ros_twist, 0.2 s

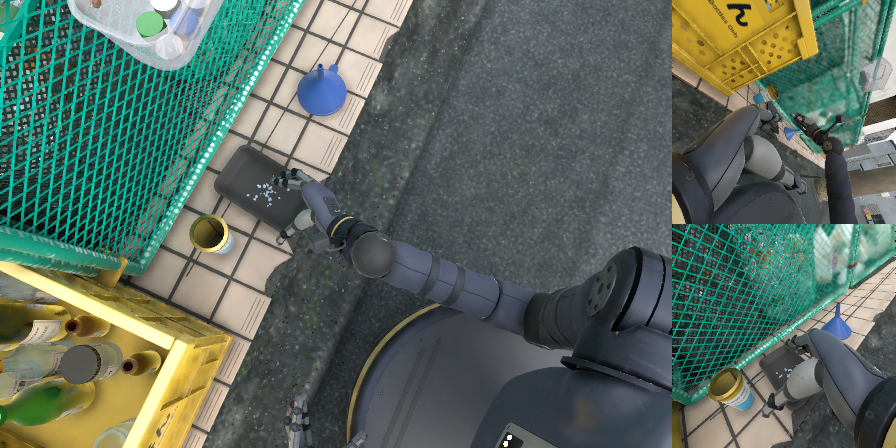R 536 -225 169, 69 33 -65, 47 -88 5, 96, tips 15 -11 123, 21 102 125, 4 105 125, -13 105 122, -28 103 103. L 302 68 204, -1 -98 17, -98 4 20, 96, tips 15 12 123, 21 -106 124, 4 -106 125, -13 -107 122, -28 -104 102. Camera 359 -84 1058, 8 -17 -98, -91 -41 0

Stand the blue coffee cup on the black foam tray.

right_twist: {linear: {x: 0.164, y: 0.149, z: -0.026}, angular: {x: -0.15, y: 0.50, z: -0.02}}
right_gripper: {position: 0.096}
right_thumb: {thumb_x: 0.000, thumb_y: 0.000, thumb_z: 0.000}
right_index: {index_x: 0.000, index_y: 0.000, index_z: 0.000}
right_middle: {middle_x: 0.000, middle_y: 0.000, middle_z: 0.000}
right_ring: {ring_x: 0.000, ring_y: 0.000, ring_z: 0.000}
right_little: {little_x: 0.000, little_y: 0.000, little_z: 0.000}
left_twist: {linear: {x: 0.000, y: 0.000, z: 0.000}, angular: {x: 0.00, y: 0.00, z: 0.00}}
left_gripper: {position: 0.096}
left_thumb: {thumb_x: 0.000, thumb_y: 0.000, thumb_z: 0.000}
left_index: {index_x: 0.000, index_y: 0.000, index_z: 0.000}
left_middle: {middle_x: 0.000, middle_y: 0.000, middle_z: 0.000}
left_ring: {ring_x: 0.000, ring_y: 0.000, ring_z: 0.000}
left_little: {little_x: 0.000, little_y: 0.000, little_z: 0.000}
